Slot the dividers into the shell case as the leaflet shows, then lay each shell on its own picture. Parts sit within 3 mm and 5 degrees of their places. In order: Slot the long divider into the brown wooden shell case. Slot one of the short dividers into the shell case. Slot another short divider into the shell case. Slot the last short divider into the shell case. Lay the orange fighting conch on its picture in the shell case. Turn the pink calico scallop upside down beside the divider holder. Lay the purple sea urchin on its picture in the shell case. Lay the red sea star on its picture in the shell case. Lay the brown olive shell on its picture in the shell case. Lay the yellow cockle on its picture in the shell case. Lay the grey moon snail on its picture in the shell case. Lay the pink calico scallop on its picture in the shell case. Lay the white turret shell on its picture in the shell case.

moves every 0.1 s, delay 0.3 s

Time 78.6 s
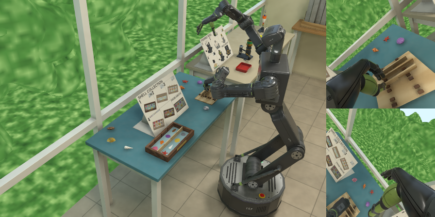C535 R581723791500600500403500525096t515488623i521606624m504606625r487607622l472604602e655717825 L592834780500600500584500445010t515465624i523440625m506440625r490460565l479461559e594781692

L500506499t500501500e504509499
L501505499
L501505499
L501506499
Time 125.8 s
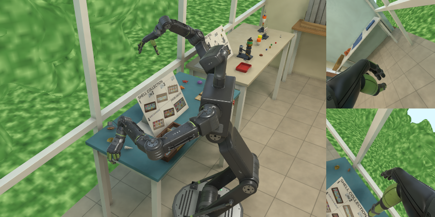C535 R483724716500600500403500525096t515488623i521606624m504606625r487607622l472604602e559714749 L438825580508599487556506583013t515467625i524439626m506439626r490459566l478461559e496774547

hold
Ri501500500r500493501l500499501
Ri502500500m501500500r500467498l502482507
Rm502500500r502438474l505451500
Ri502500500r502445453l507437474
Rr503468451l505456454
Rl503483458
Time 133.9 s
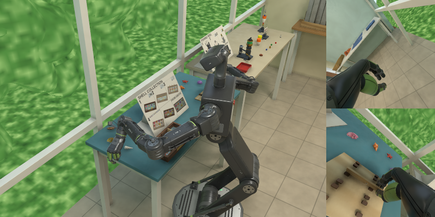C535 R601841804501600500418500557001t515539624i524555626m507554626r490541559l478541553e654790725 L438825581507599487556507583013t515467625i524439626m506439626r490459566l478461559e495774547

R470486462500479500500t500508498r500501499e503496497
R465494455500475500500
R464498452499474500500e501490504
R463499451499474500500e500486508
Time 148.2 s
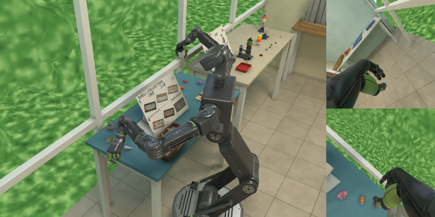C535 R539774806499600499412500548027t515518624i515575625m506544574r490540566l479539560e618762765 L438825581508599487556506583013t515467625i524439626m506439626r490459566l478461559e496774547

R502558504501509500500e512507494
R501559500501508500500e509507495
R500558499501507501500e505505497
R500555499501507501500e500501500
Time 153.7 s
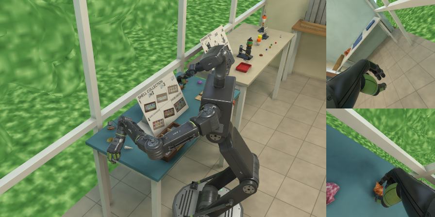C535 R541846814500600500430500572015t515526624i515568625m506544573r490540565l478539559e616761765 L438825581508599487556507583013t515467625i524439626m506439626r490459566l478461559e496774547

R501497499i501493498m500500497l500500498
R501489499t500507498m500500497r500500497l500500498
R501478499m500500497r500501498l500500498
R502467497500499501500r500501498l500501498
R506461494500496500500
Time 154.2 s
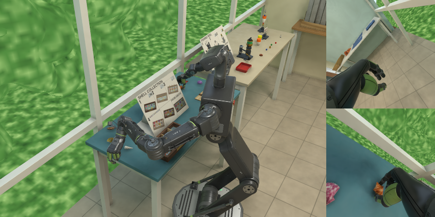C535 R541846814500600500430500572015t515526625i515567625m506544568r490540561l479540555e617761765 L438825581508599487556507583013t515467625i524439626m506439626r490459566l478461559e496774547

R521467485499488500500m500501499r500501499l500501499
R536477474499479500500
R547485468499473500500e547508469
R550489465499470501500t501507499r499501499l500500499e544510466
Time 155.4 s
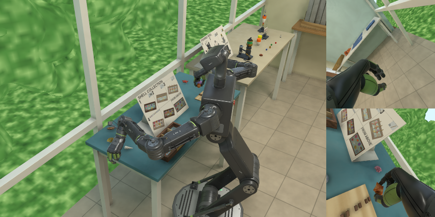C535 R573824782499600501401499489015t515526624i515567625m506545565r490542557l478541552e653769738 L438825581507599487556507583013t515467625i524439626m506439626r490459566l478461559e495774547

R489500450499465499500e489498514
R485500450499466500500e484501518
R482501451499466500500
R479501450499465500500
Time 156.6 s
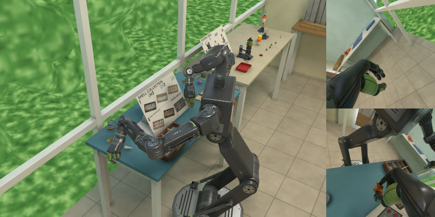C535 R552825718500600500512500401015t515526624i515567625m506545565r490542557l478541552e613760766 L438825581507599487556507583013t515467625i524439626m506439626r490459566l478461559e495774547

R468502447499466501500e401502467
R468502449499466501500e409502455
R469501449499467500500e420503445
R469501449499467501500e430503437
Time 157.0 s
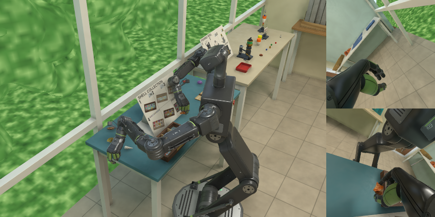C535 R538826696500600501559501420015t515526624i515567625m506545565r490542557l478541552e567756766 L438825581508599487556507583013t515467625i524439626m506439626r490459566l478461559e496773547

R469502449499466501500e441506431 Le500502501
R469501449499466501500e452506427
R470502450500466501500e462507424 Le500503501
R472504453500468501500e473508425 Le499499502
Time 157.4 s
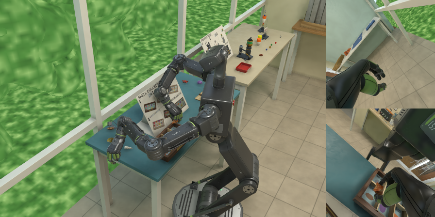C535 R524827674500600501591500460015t515526624i515567625m506545565r490542557l478541552e531757743 L438825580508599487556506583013t515467625i524439626m506439626r490459566l478461559e496774547

R478507463499475501500e485510441
R485511475500483501500e494519459
R492511488500490501500t500508498i501494499e499520478
R498508497e501514492
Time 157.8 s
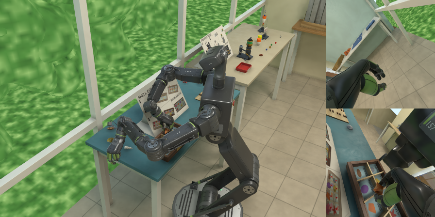C535 R510829652500600500600500510015t515526624i515567625m506545565r490542557l478541552e514760710 L438825580508599487556506583013t515467625i524439626m506439626r490459566l478461559e496774547

R500504501e501506499
R501501501500500501500e500504498
Re500501499
hold
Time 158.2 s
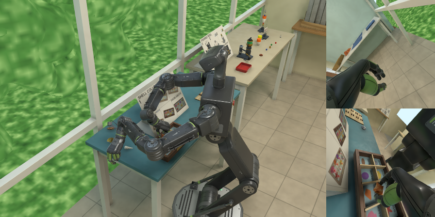C535 R505833645500600500596500527015t515526624i515568625m506545565r490542557l478541552e512767699 L438825580508599487556506583013t515467625i524439626m506439626r490459566l478461559e496774547

hold
hold
hold
hold
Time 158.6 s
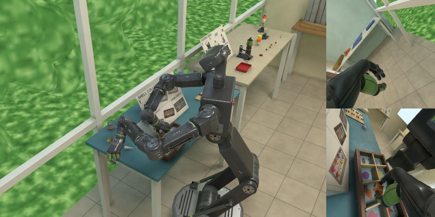C535 R505834645499600500596501527015t515527624i515568625m506545565r490542557l478541552e512768699 L438825580508599487556506583013t515467625i524439626m506439626r490459566l478461559e496774547

hold
hold
R502499502
R502500503
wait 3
R500503500
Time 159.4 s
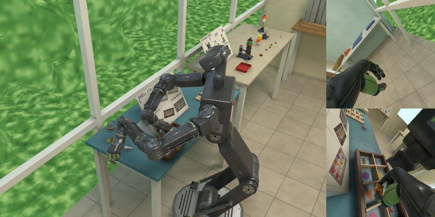C535 R505834645499600500596501527015t515527624i515568625m506545565r490542557l478541552e512768699 L438825580508599487556506583013t515467625i524439626m506439626r490459566l478461559e496774547

R499508501e502511499
R499511501e503519498
R500513501500499500500e504521497
R501513501e504518497
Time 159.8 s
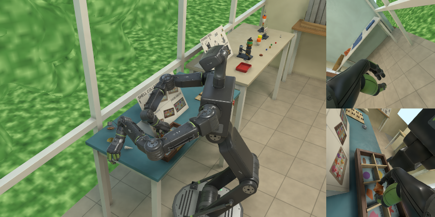C535 R505835645499600500596501527015t515527624i515568625m506545565r490542557l478541552e512768699 L438825580508599487556506583013t515467625i524439626m506439626r490459566l478461559e496774547

R502510501e503513498
R501507500
R501505500
R501503501
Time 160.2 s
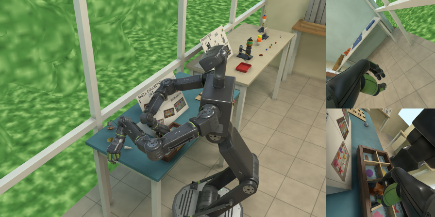C535 R504841646499600500596501528015t515527624i515568625m506545565r490542557l478541552e514776699 L438825580508599487556506583013t515467625i524439626m506439626r490459566l478461559e496774547

R501501501
hold
R502500501
hold
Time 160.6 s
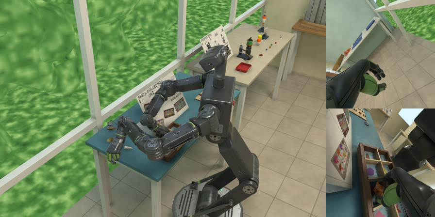C535 R504843645499600500596501528015t515527624i515568625m506545565r490542557l478541552e514779698 L438825580508599487556506583013t515467625i524439626m506439626r490459566l478461559e496774547

hold
Rt500505499i500495499
Rt500502500i500498500
Rt500499500i500501500
Rt500498500i500503500
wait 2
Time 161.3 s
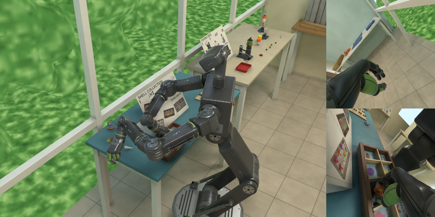C535 R504843645499600500596501528016t515526624i515568625m506545565r490542557l478541552e515779698 L438825580508599487556506583013t515467625i524439626m506439626r490459566l478461559e496774547

R502498501
R502490501i500503500
R502480503i500504500
R507471511499503501500
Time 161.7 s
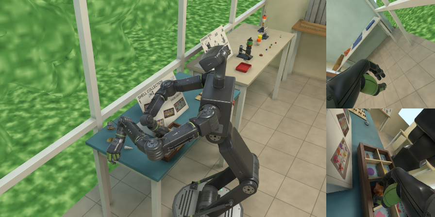C535 R504843645499600500596501528018t515523624i515568625m506545565r490542557l478541552e515779698 L437825580508599487556506583013t515467625i524439626m506439626r490459566l478461559e496774547

R513469520499506500500t500499500i500500501m500499504r500500502l501498502e500479530
R522478535500510500500i500499500m500499507r501497504l501497503e505477544
R530488546500513500500m500499507r500498506l501499505e515487557
R533494551500515499500m500500505r500500504l500500504e524495562
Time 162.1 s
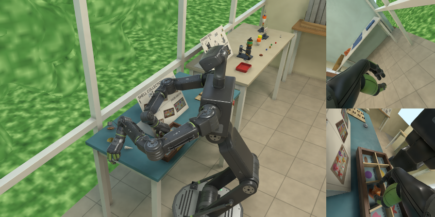C535 R505836647499600500597501526020t515524624i515572625m506545565r490542557l478541552e514776702 L438825580508599487556506583013t515467625i524439626m506439626r490459566l478461559e496774547

R534496552500515499500r500501503e532498562
R535496552500515499500m500500502r500500502l500500502e539495561
R534495551500515499500r500500502
R534496551500515499500r500500502l500500502
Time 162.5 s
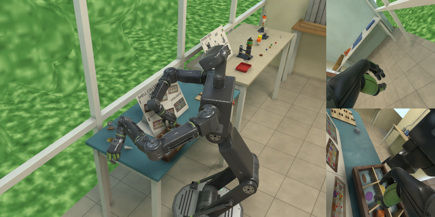C535 R517829665498600499600502508019t515523624i515571625m506543572r490540563l479539557e521769726 L438825580508599487556506583013t515467625i524439626m506439626r490459566l478461559e496774547

R534496552500515499500
R534496552500515499500
R534496552500515499500l501500500
R533496551501515499500
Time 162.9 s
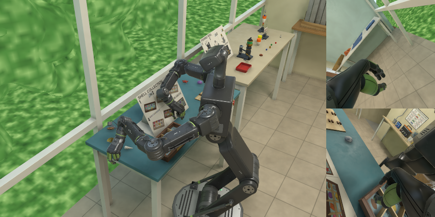C535 R532828687498600499599502486019t515523624i515571625m506543574r490541565l478539559e541767751 L438825580508599487556506583013t515467625i524439626m506439626r490459566l478461559e496774547

R533496551501515500500
R533496551501515500500
R533495550500515499500
R531496551500515499500
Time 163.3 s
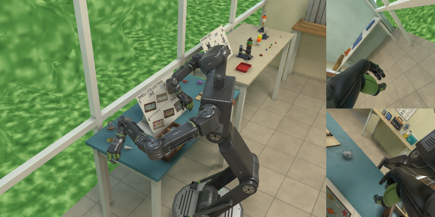C535 R546826710499600499593501463019t515523624i515571625m506543574r490541566l479539559e573763767 L438825580508599487556506583013t515467625i524439626m506439626r490459566l478461559e496774547

R528497553501516499500
R521498556501517499500
R512499557501518500500
R498501557501519500500
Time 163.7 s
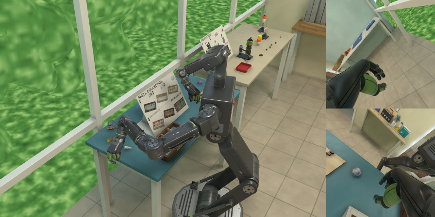C535 R561825733498600499582501443019t515523624i515571625m506543574r490541566l479539559e605758768 L438825580507599487556506583013t515467625i524439626m506439626r490459566l478461559e496774547

R484504555501519500500
R468507548501517499500
R457508540501515500500
R452509533501514500500
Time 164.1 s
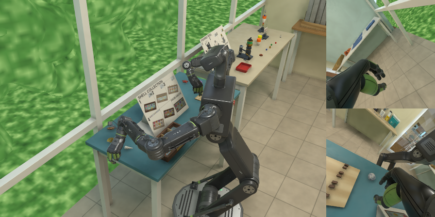C535 R566825758498600499563501422019t515523624i515571625m506543574r490541566l479539559e617755765 L438825580507599487556506583013t515467625i524439626m506439626r490459566l478461559e496774547

R453511529501513500500e448509505
R463513521501510500500
R474513514502506501500
R487512506
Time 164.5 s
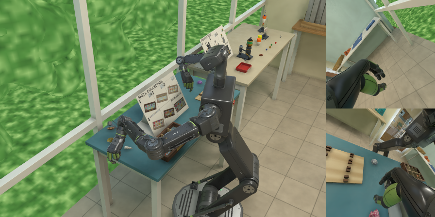C535 R550828778499600499542499409019t515523624i515571625m506543574r490541566l479539559e600760769 L438825581508599487556507583013t515467625i524439626m506439626r490459566l478461559e496774547

R495507501501501501500
R499503499
hold
R499499498
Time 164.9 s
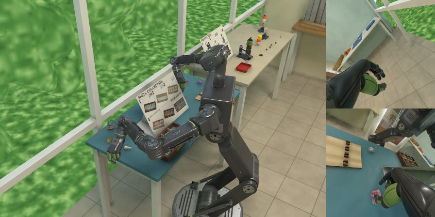C535 R539834785499600500533500405019t515523624i515571625m506543574r490541566l479539559e585763769 L438825581508599487556507583013t515467625i524439626m506439626r490459566l478461559e496774547

hold
hold
hold
R501498498
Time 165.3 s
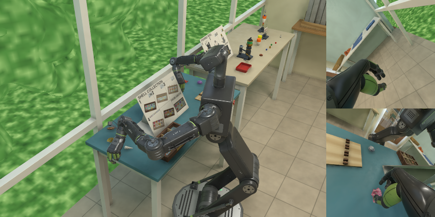C535 R539836785499600500532500405019t515523624i515571625m506543574r490541566l479539559e585763769 L438825581508599487556507583013t515467625i524439626m506439626r490459566l478461559e496774547

R500498497
R500498498
hold
hold
R500507498t500505500i500496500
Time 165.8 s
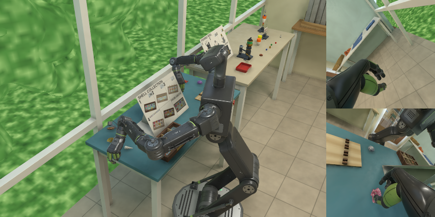C535 R538836785499600500532500405019t515523624i515571625m506543574r490541566l479539559e585763769 L438825581508599487556507583013t515467625i524439626m506439626r490459566l478461559e496774547

R500516497
R500521497i500496500
R499521497501500500500t500504500i500496500
R500515497t500504500i500496500
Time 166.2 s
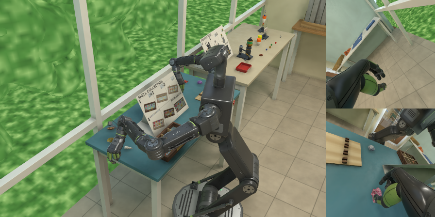C535 R538838785499600500532500405017t515525624i515569625m506543574r490541566l479539559e584764769 L438825581507599487556507583013t515467625i524439626m506439626r490459566l478461559e496774547

R500507498t500504500i500496500
R501502499
Rt501506498i501493498m500500498r500500497l500500498
Rt500502499i500498499m500501500r500499500l500499500
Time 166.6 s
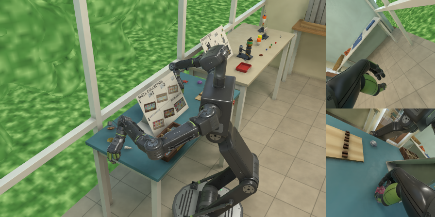C535 R538846784499600501532501405009t515530624i515565625m506543574r490541566l479539559e581767768 L438825581508599487556507583013t515467625i524439626m506439626r490459566l478461559e496774547

Rt501505499i501495499m500500498r500500498l500500499
Rt500498501i500502501m500500501r500500501l500500501
R500499499t500502500i500497500m500500499r500500499l500501499
R500500499t499496501i499503501m500500502r500500502l500500501
R501501499
R501501499
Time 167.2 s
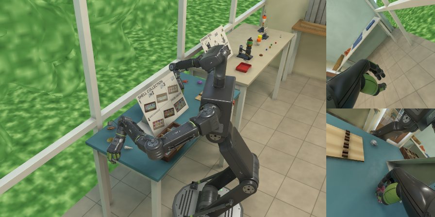C535 R538847784499600501532501405001t516535623i516559624m507543573r490540564l479539558e581767768 L438825581508599487556507583013t515467625i524439626m506439626r490459566l478461559e496774547

R501501499
R501502499
R501499499
hold
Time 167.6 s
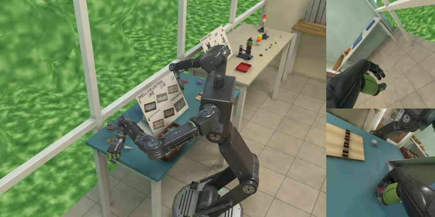C535 R537847784499600501532501405005t515532624i515561625m507543574r490540566l478539559e581768768 L438825581508599487556507583013t515467625i524439626m506439626r490459566l478461559e496774547

hold
Ri499502501
hold
hold
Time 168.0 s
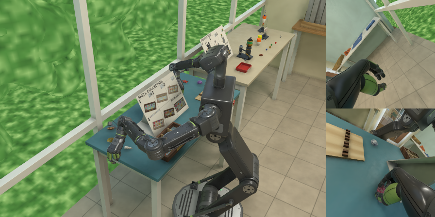C535 R538847784499600501532501405006t515532624i515561625m507543574r490540566l478539559e581768768 L438825581508599487556506583013t515467625i524439626m506439626r490459566l478461559e496774547

Rt500504500i500497500
Rt500505500i500495500
Rt500505500
R501500499t501505499i501493498m500500499r500500499
R501501499t501510497i502488496m500500497r500500497l501501498
Rt501511497i502488496
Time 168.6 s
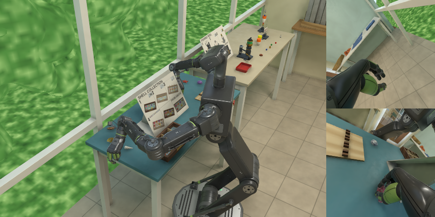C535 R538847784499600501532501405003t515534625i515560626m507543574r490540566l478539559e581768768 L438825581508599487556506583013t515467625i524439626m506439626r490459566l478461559e496774547

Ri502487496m500500497r500500497l501501497
Rm500500497r500500497
Rt501509497i502490497m500500497r500500497l500500498
Rt500507498i501492498m500500497r500500497l500500498
Rt500505498i501494498m500500497r500500497l500500498
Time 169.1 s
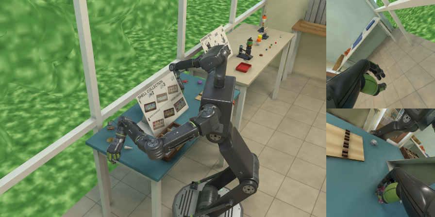C535 R538847784499600501532501405000t515536625i516557626m507544572r490540563l479540557e581768768 L438825580508599487556506583013t515467625i524439626m506439626r490459566l478461559e496774547

Rt500504499i501495498r500501498l500501498
Rt500503499i501496498m500500499r499501500l500501500
R500500500t500502499i500497499m500500501r499501502l500500501
R501493500t500503499m500500503l500499502
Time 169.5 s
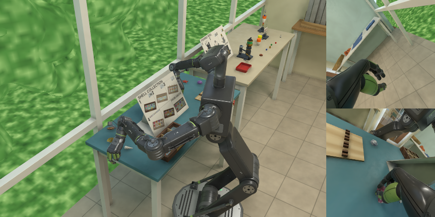C535 R538847784499600501532501405000t515536624i516557626m507544567r490540559l479540554e581768768 L438825580508599487556506583013t515467625i524439626m506439626r490459566l478461559e496774547

R501484500t500506498i501493498
R501472499t500507498i501492497m500500499r500500499l501500500
R503462497r500501498l501501498
R515464489500503500500t501507498m500500497
R529472479500505500500t500498501i499504501m500500504r500499503l500499503
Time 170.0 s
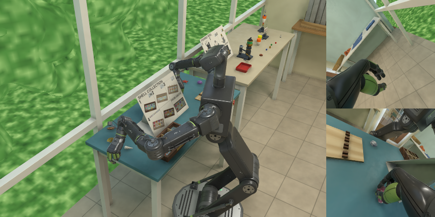C535 R538844784499600501532501405000t515536624i516557626m507544569r490541561l478540555e582766769 L438825581508599487556507583013t515467625i524439626m506439626r490459566l478461559e496774547

R538480469500507500500i499505502r500499504l500499503
R536488467499508500500
R520495479m499500502r500500502l500500502
R505498493m499500502r500500502
